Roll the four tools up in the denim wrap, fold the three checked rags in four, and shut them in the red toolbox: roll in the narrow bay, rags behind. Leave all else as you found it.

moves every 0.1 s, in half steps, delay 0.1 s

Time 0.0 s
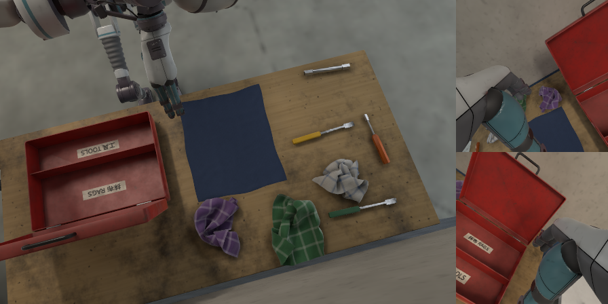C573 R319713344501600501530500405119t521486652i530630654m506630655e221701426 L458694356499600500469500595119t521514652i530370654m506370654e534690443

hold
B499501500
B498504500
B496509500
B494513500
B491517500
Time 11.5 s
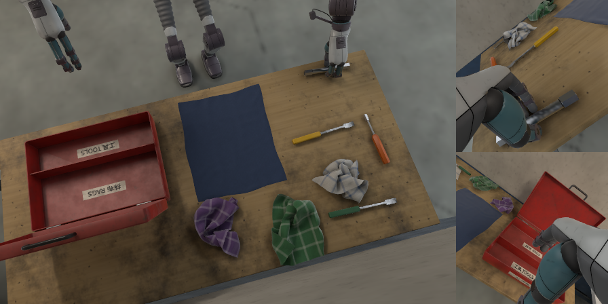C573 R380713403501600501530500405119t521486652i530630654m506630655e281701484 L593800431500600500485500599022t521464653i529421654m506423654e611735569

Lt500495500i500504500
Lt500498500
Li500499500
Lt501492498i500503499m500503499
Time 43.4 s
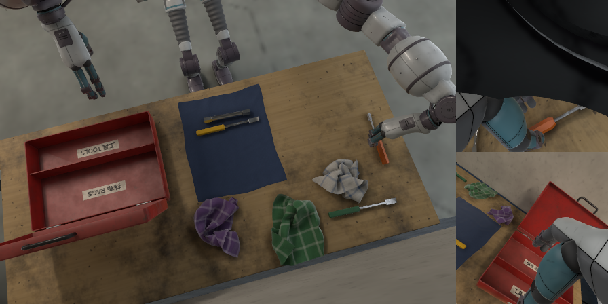C573 R400713381501600501530500405119t521486652i530630654m506630655e301701462 L632789354500600499598500521048t521476653i530408654m506408654e604739450

L501504498503502499500
hold
L500500500
hold
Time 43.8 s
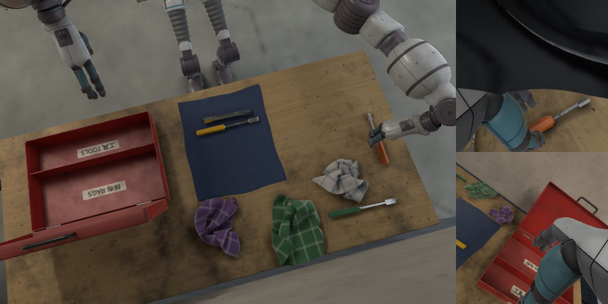C573 R400713380501600501530500405119t521486652i530630654m506630655e301701462 L632790354500600500598500519048t521476653i530408654m506408654e601739447

hold
L500506500
L498514499
L498526499497500501500
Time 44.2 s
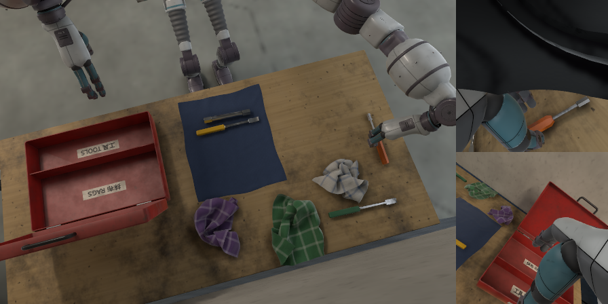C573 R400713381501600501530500405119t521486652i530630654m506630655e301701462 L632790354500600500598500519048t521476653i530408654m506408654e601739447

L501534498
L502530501
L500522500
hold
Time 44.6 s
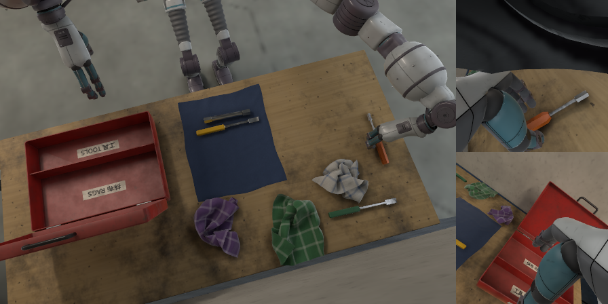C573 R400713381501600501530500405119t521486652i530630654m506630655e301701462 L632796354500600499598500519048t521476653i530408654m506408654e602742448

hold
hold
hold
hold
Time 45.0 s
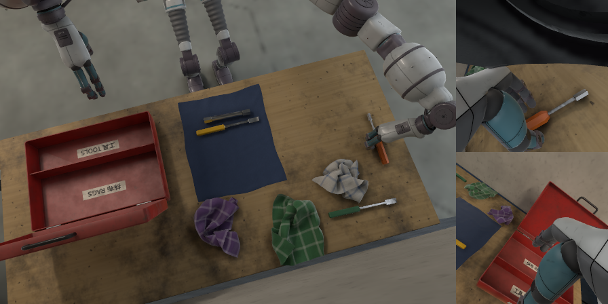C573 R400713381501600501530500405119t521486652i530630654m506630655e301701462 L632797354500600499598500519048t521476653i530408654m506408654e602743448

L500504500
L500508500
L500510500
L500510500
L500508500
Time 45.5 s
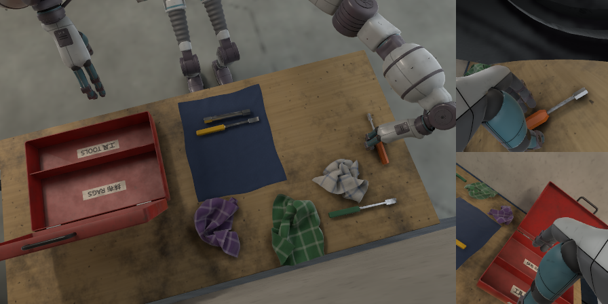C573 R400713380501600501530500405119t521486652i530630654m506630655e301701462 L632799354500600499598500519048t521476653i530408654m506408654e601744448

L500508500
L500508500
L500510500503502499500
L500500500500500500500
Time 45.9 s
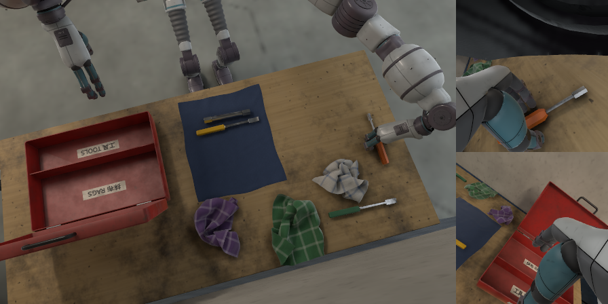C573 R400713381501600501530500405119t521486652i530630654m506630655e301701462 L632800354500600499598500519048t521477653i530408654m506408654e601744447

L500500500500500500500t501500500
hold
hold
hold
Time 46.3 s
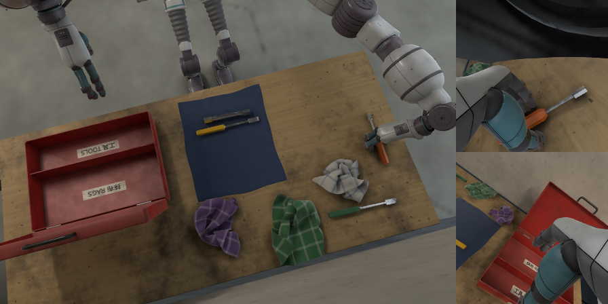C573 R400713381501600501530500405119t521486652i530630654m506630655e301701462 L632800354500600500598500519048t521477653i530408654m506408654e601744447

hold
Lt500497500i500502500m500503500
Lt500495500i500504500m500504500
Lm500504500
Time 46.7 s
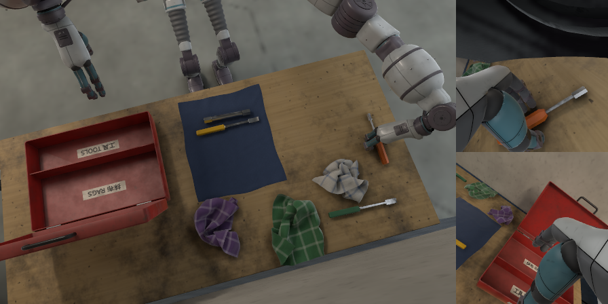C573 R400713381501600501530500405119t521486652i530630654m506630655e301701462 L632800354500600500598500519046t522475653i530409654m506410654e601744447

Lt500496500i500504500m500504500
L500502500t500496500i500504500m500504500
Li500504500m500504500
L500504500t500496500i500504500m500504500
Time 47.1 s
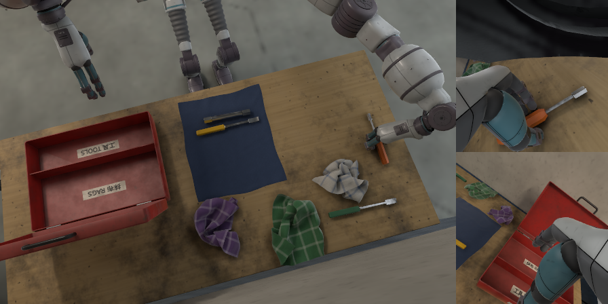C573 R400713381501600501530500405119t521486652i530630654m506630655e301701462 L632800354500600500598500519036t522471653i530414654m506415654e601744447

Lt500496500i500504500m500504500
Lt500495500i500504500m500504500
Lt500495500i500504500m500504500
Lt500495500i500504500m500504500
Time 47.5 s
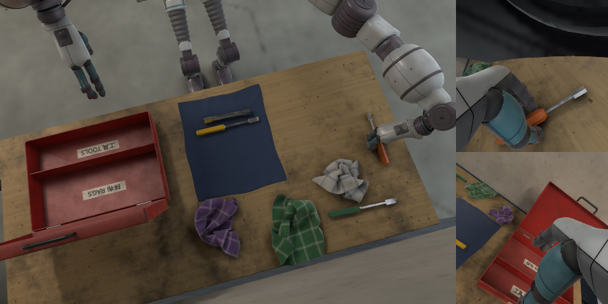C573 R400713381501600501530500405119t521486652i530630654m506630655e301701462 L632800354500600500598500519029t522468653i530419654m506420654e601744447

Lt500494499i500504500m500504500
L498502499t500494499i500504500m500505500
Lt500494500i500504500m500505500
Lt500499500i501500500m500500499
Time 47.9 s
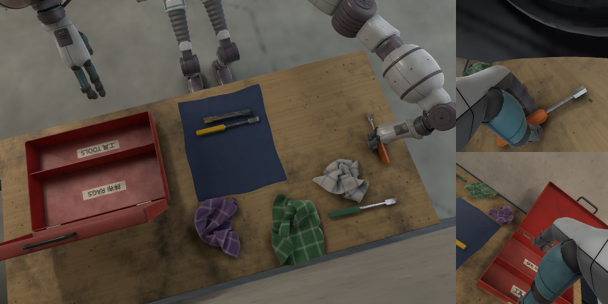C573 R400713381501600501530500405119t521486652i530630654m506630655e301701462 L632800354500600500598500519021t522465653i530423655m506424655e601744447

L501504498t500492498i500504499m500501499
Lt501484495i500509497m500504498
L500502500t501478493i499513495m500507497
hold
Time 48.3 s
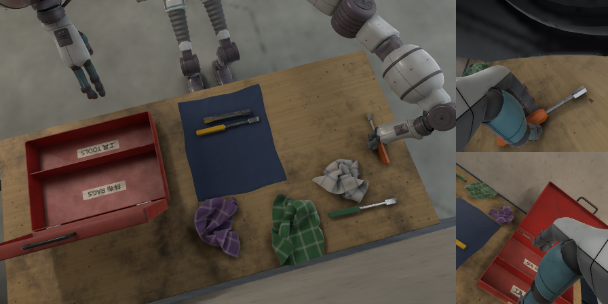C573 R400713381501600501530500405119t521486652i530630654m506630655e301701462 L632800354500600500598500519019t522463653i530424654m506424654e601744447

Li499514496m501508497
Lt502480494
hold
hold
L500498500
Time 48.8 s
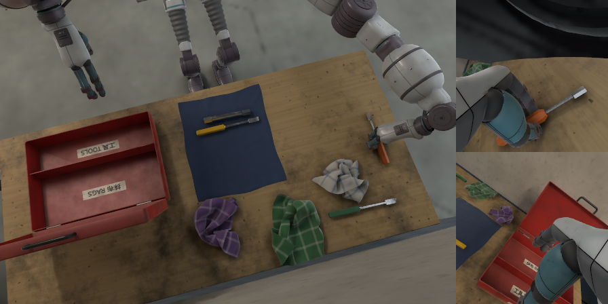C573 R400713381501600501530500405119t521486652i530630654m506630655e301701462 L632800354500600500598500519018t521462653i529424655m506424654e601744447

L500496500
L501490498
L500486500
L500482500
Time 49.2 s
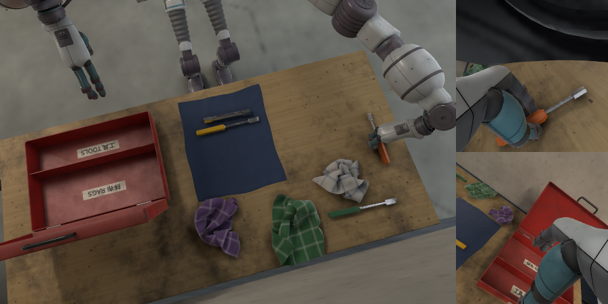C573 R400713380501600501530500405119t521486652i530630654m506630655e301701462 L632799354500600500598500519018t521462653i529424655m506424654e601744447

L502484501
L500484500
L498484499
L500486500
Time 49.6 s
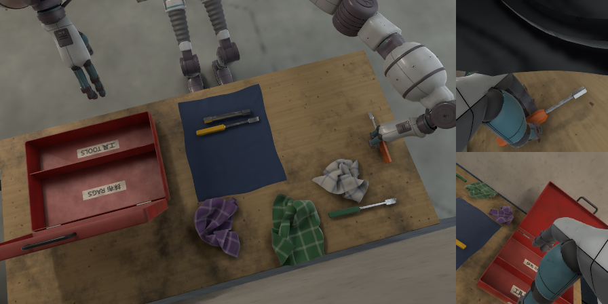C573 R400713380501600501530500405119t521486652i530630654m506630655e301701462 L632796354500600500598500519018t521462653i529424655m506424654e601742447

L498490499
L500496500
hold
hold
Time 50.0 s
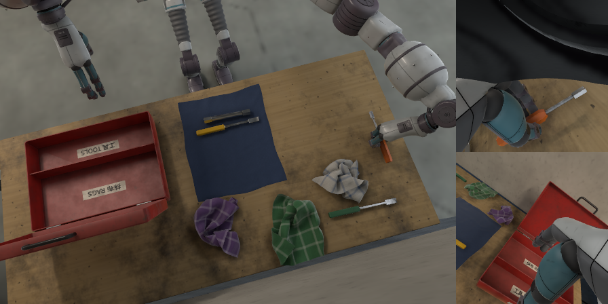C573 R400713381501600501530500405119t521486652i530630654m506630655e301701462 L632794354500600500598500519018t521462653i529424655m506424654e601741447

hold
L498494503
L496490509
L495480518
L492472526
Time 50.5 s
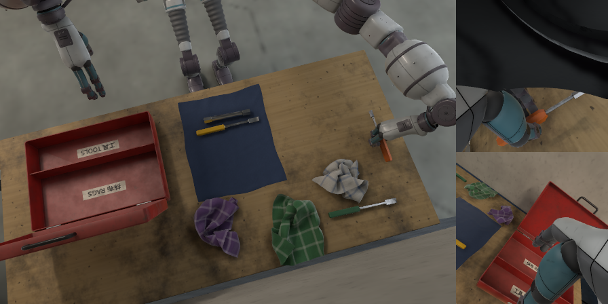C573 R400713380501600501530500405119t521486652i530630654m506630655e301701462 L631793355500600500598500519018t521462653i529424655m506424654e603742449

L483466527500496500500
L473468528500492500500
L456476525500486500500e547512569
L440484520501480503500e542516573
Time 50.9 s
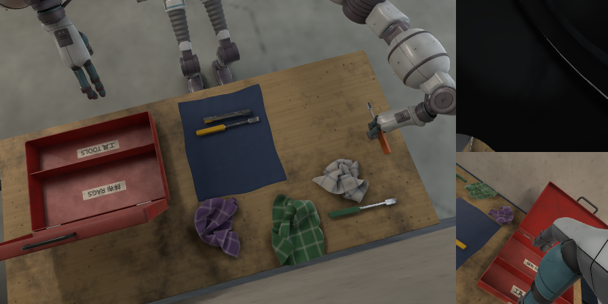C573 R400713381501600501530500405119t521486652i530630654m506630655e301701462 L627786360501600500597499523018t521463653i529424655m506424654e612744461

L427492515501476503500e536518571
L420498513499472502500e533522569
L416498512499472502500e528518565
L416498512499470504500e525510556
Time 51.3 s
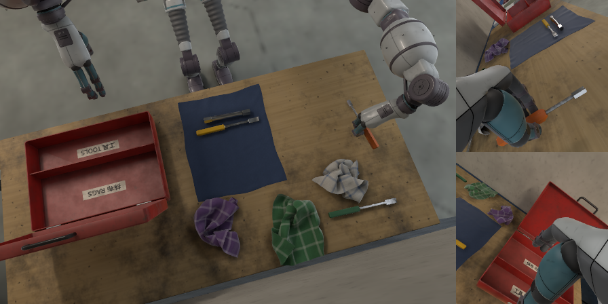C573 R400713380501600501530500405119t521486652i530630654m506630655e301701462 L612785363502600500592498539018t521462653i529424655m506424654e619747475

L417496511498470503500
L419498512498470503500
L419500512499472502500
L417498511499472502500
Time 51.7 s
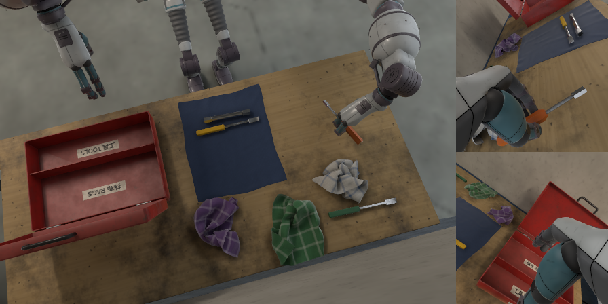C573 R400713381501600501530500405119t521486652i530630654m506630655e301701462 L596784366501600500582499557018t521462653i529424655m506424654e624748485

L417498511499472502500
L417500511499472502500e509492523
L419500512499470502500
L419498512499472502500
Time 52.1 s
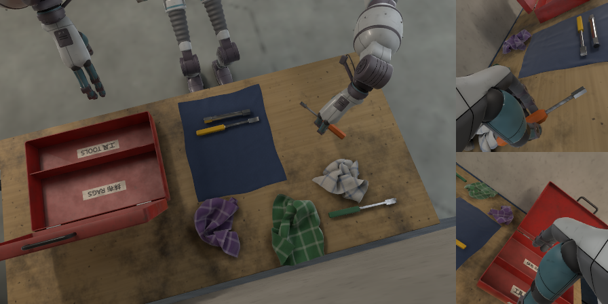C573 R400713380501600501530500405119t521486652i530630654m506630655e301701462 L579784368501600501569499573018t521462653i529424655m506424654e626748490

L417498511499472502500
L417500511499472502500
L417500511499472502500
L419500512499472502500e494494481
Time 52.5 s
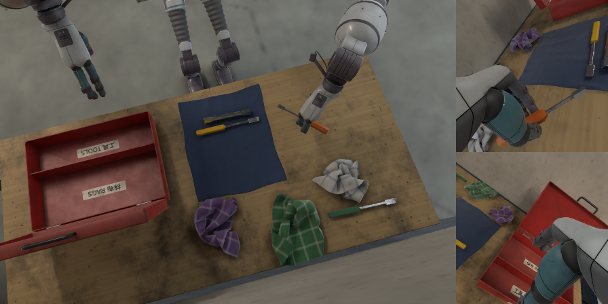C573 R400713380501600501530500405119t521486652i530630654m506630655e301701462 L562784370501600500552499585018t521462653i529424655m506424654e626748491

L419500512499472502500
L419498512500472500500
L417502511500472500500
L417500511500472500500
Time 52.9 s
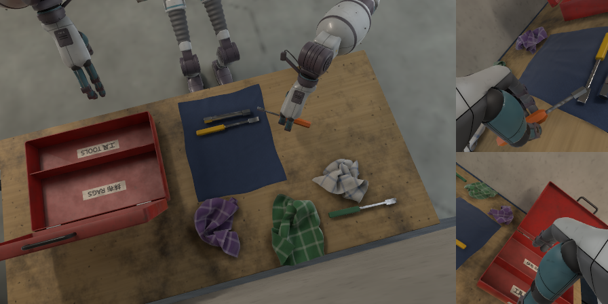C573 R400713381501600501530500405119t521486652i530630654m506630655e301701462 L543784372500600500532499595018t521462653i529424655m506424654e623748484

L419500512500472500500e478502448
L419498512500472500500e474502443
L417500511500472500500e468504437
L417500511500472500500e461506429
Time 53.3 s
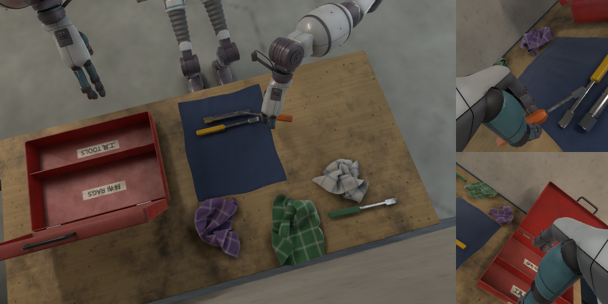C573 R400713381501600501530500405119t521486652i530630654m506630655e301701462 L529785374500600500514500599018t521462653i529424655m506424654e620748476

L417500511500472500500e455506425
L417500511500472500500e450504422
L420502510500472500500e444504420
L424504511500474500500e443504424
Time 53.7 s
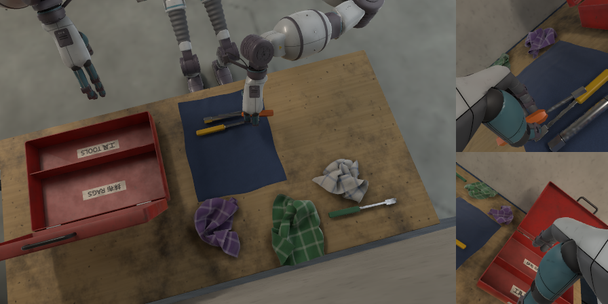C573 R400713380500600501530500405119t521486652i530630654m506630655e301701462 L512785377500600500494500600018t521463653i529424655m506424654e611750461

L436508509500478500500
L449512506501484498500
L468522504501490498500
L484528501
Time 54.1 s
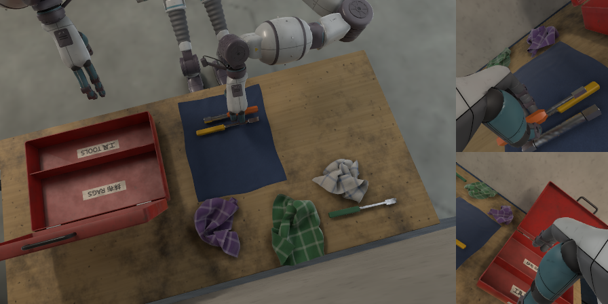C573 R400713380501600501530500405119t521486652i530630654m506630655e301701462 L500787378500600501480499598018t521463653i529424655m506424654e601752448

L496530502500498500500
L500526500
L500518500
L500512500
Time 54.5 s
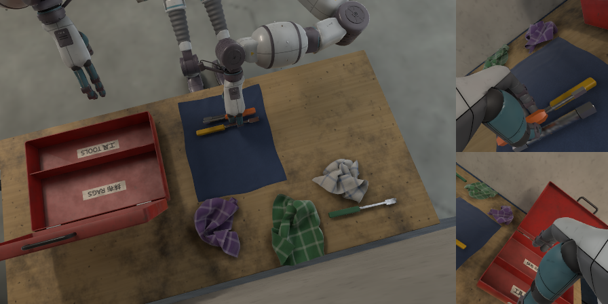C573 R400713381501600501530500405119t521486652i530630654m506630655e301701462 L498793378500600501478499598018t521463653i529424655m506424654e599756447

hold
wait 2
L500500500
L500504500
L500506500
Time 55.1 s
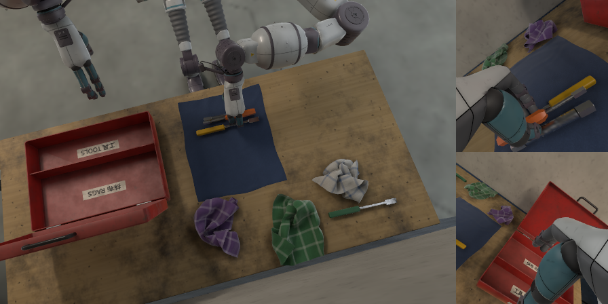C573 R400713380501600501530500405119t521486652i530630654m506630655e301701462 L498794378500600500478500598018t521463653i529424655m506424654e599756447

L500508500t503480494i500514495m500507498
L500508500
L500508500
L500506500
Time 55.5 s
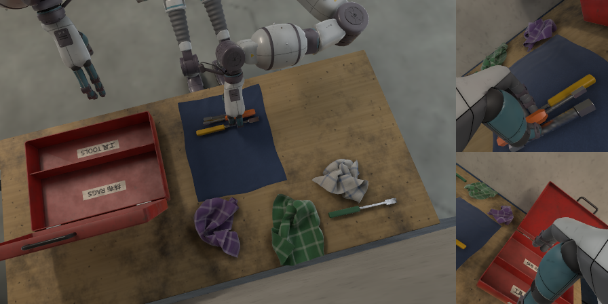C573 R400713380501600501530500405119t521486652i530630654m506630655e301701462 L498795378500600500478500598018t522463653i529425655m506424655e599757447

L500498500
hold
L500498500
hold
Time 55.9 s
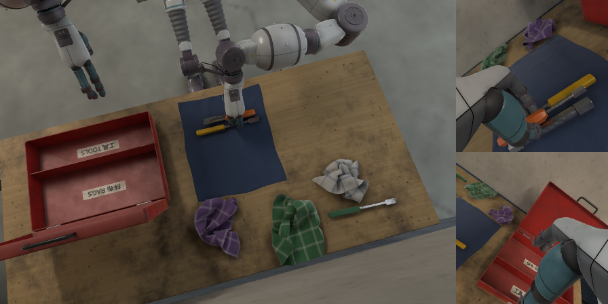C573 R400713381501600501530500405119t521486652i530630654m506630655e301701462 L498795378500600501478500598018t522463653i529425655m506425655e599757447

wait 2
Lt502485496i500510497m500504498
Lt500496499i500503499m500501499
Lt500501500i500499500m500499500
hold
Li500499500m500499500
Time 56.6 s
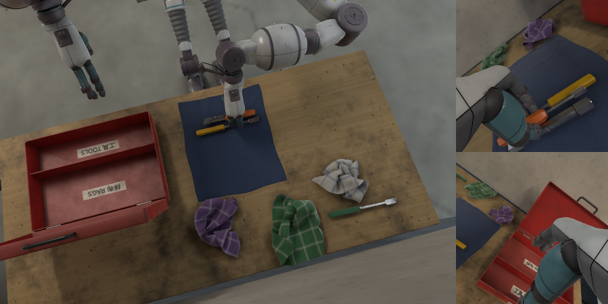C573 R400713380501600501530500405119t521486652i530630654m506630655e301701462 L498795378500600500478500598020t522464653i530424655m506424655e599757447

Lt500501500i500498500
Lt500504500i500496500m500496500
Lt500507500i500492500m500492500
Lt500505500m500492500
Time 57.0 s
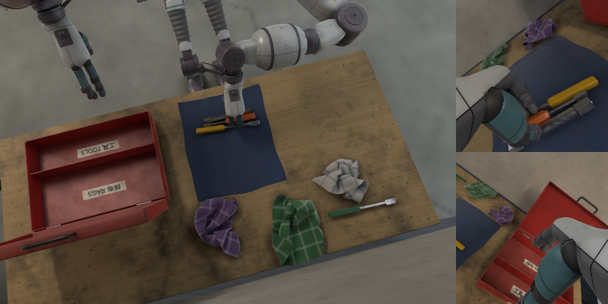C573 R400713381501600501530500405119t521486652i530630654m506630655e301701462 L498795378500600500478500598022t522465653i530422655m506422655e599757447

Lt500502500m500495500
hold
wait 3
L500494500t500501500i500499500m500499500
L500486500t500504500i500496500m500496500
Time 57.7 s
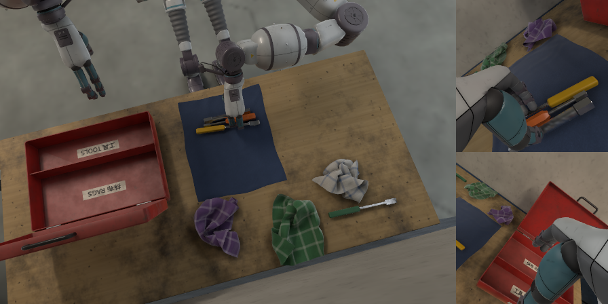C573 R400713381501600501530500405119t521486652i530630654m506630655e301701462 L498795378500600500478500598034t522469653i530415655m506415655e599757447

L500472500
L501462498
L507454493
L516454487
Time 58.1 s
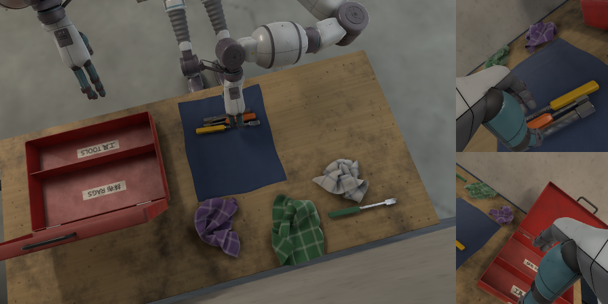C573 R400713380501600501530500405119t521486652i530630654m506630655e301701462 L498790378500600500478500598041t521473653i530411655m506411655e598755447

L534462472e512472508
L549476461500498500500e522474518
L565486448
L570490441
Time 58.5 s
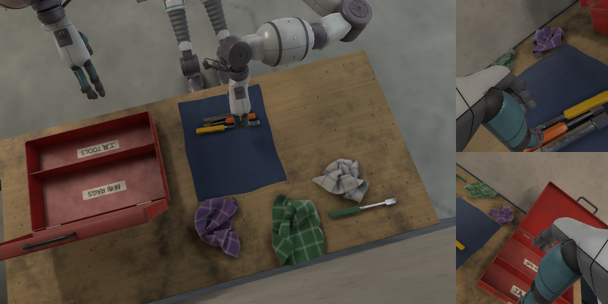C573 R400713381501600501530500405119t521486652i530630654m506630655e301701462 L504783373500600501478500598042t521473653i530411655m506411655e601750448

L575492437
L575492437498498499500
L575494437e516490519
L574494439e515490517
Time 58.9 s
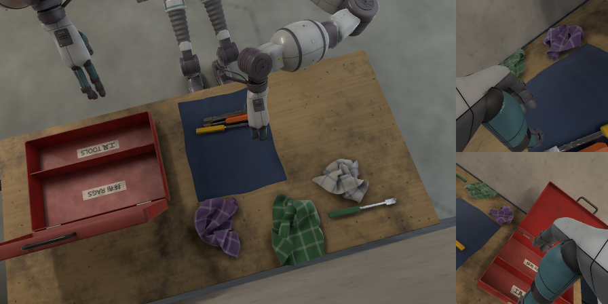C573 R400713381501600500530500405119t521486652i530630654m506630655e301701462 L519781361500600501477499597042t521473653i530411655m506411655e605749453

L574492439e511490512
L574494439e507492507
L575492437500498500500
L575492437
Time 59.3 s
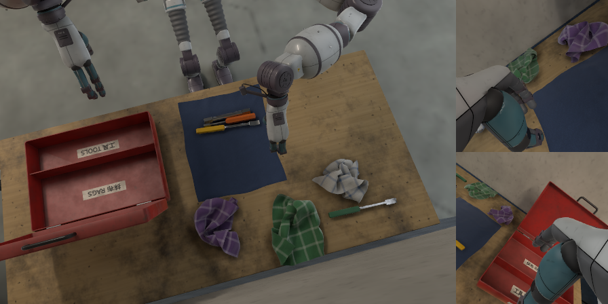C573 R400713381501600501530500405119t521486652i530630654m506630655e301701462 L535780348500600501477499597042t521473653i530411655m506411655e607747455

L574492439497498501500
L574494439
L575494437e498490496
L575492437498498499500
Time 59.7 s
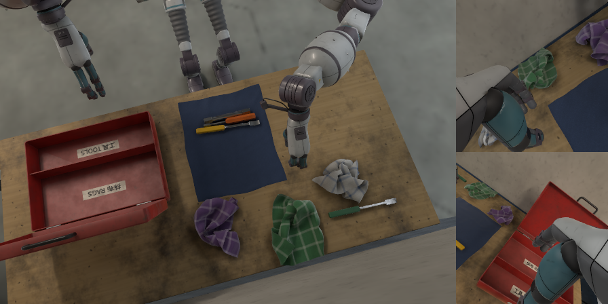C573 R400713381501600500530500405119t521486652i530630654m506630655e301701462 L550778336500600501476499597042t521473653i530411655m506411655e607746455

L574492439
L570498441
L567502442
L566506443e483494479
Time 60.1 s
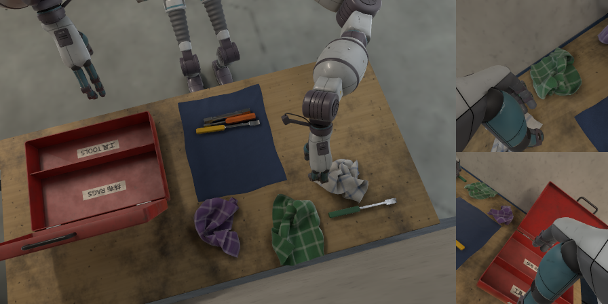C573 R400713381501600500530500405119t521486652i530630654m506630655e301701462 L565777323500600501475499597042t521473653i530411655m506411655e605745452

L565508445e482492478
L563508444e478494475
L563508444e473496469
L563510444e468498466
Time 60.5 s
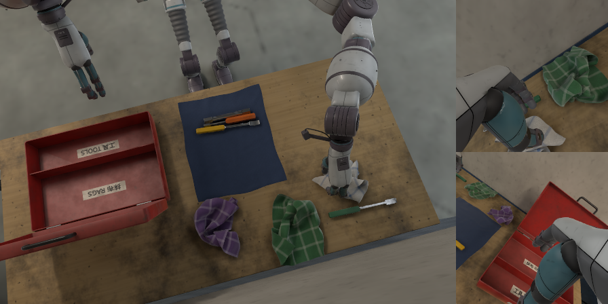C573 R400713381501600500530500405119t521486652i530630654m506630655e301701462 L579778312500600501475499597042t521473653i530411655m506411655e601743447

L563510444e465492463
L560510444
L556508451
L548506458
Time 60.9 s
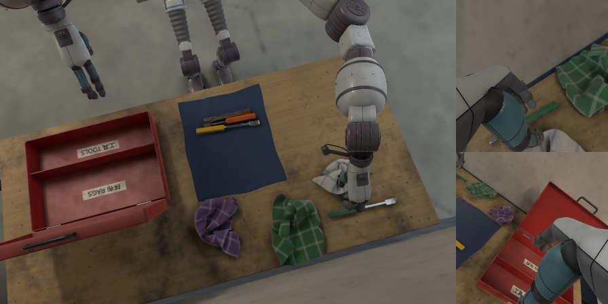C573 R400713381501600501530500405119t521486652i530630654m506630655e301701462 L592780301499600501475499597042t521473653i530411655m506411655e593742439

L533504469
L519504479
L508502488
hold
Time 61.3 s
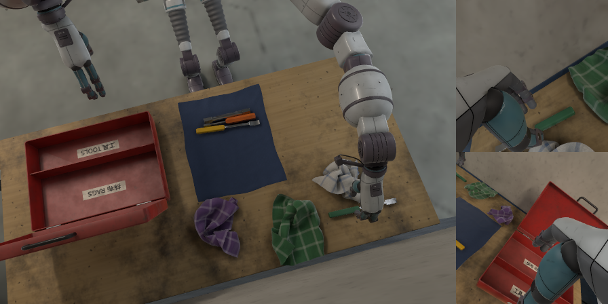C573 R400713380501600501530500405119t521486652i530630654m506630655e301701462 L600781294499600500475499597042t521473653i530411655m506411655e586740432

hold
L499500502
hold
hold
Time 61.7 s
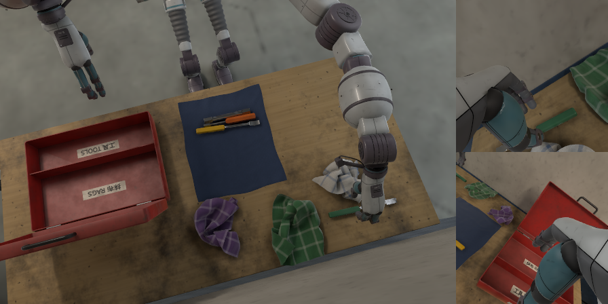C573 R400713381501600501530500405119t521486652i530630654m506630655e301701462 L600781294500600500475500597042t521473653i530411655m506411655e585740432

L499504497
L499508497
L501518496
L502526494500502500500
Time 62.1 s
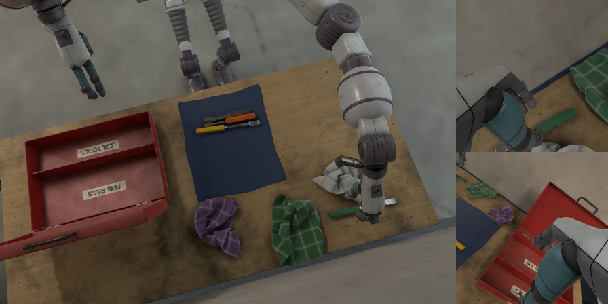C573 R400713381501600501530500405119t521486652i530630654m506630655e301701462 L600782294500600500475500597042t521473653i530411655m506411655e585740432

L503534492501504498500
L503538492
L502540494498502499500
L502540497
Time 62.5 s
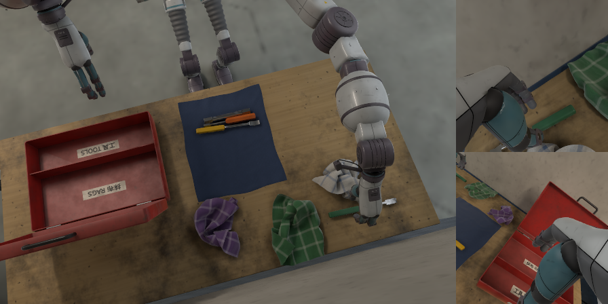C573 R400713380501600501530500405119t521486652i530630654m506630655e301701462 L601788292500600501477500597042t521473653i530411655m506411655e582743430

L502536497500502500500
L501530498
L500522500
L500514500
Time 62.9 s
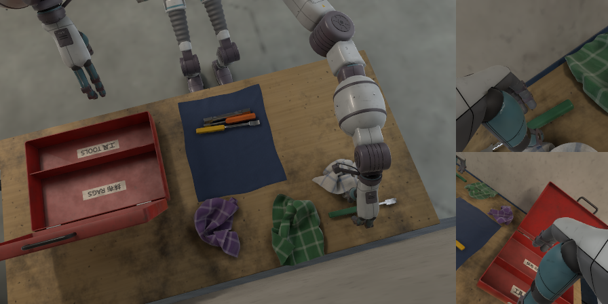C573 R400713381501600501530500405119t521486652i530630654m506630655e301701462 L601796292500600500478500598042t521473653i530411655m506411655e581746430

L500506500
hold
hold
hold
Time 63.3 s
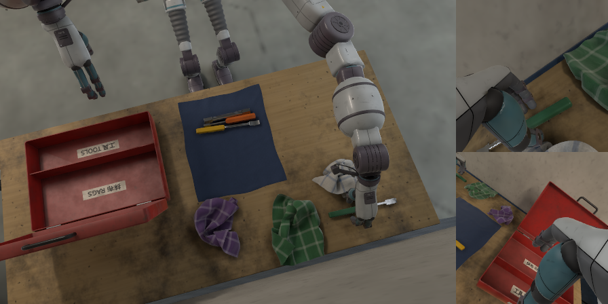C573 R400713381501600501530500405119t521486652i530630654m506630655e301701462 L601798292501600500478500598042t521473653i530411655m506411655e581747430

L500502500
L500504500
L500508500
L500508500
L500508500
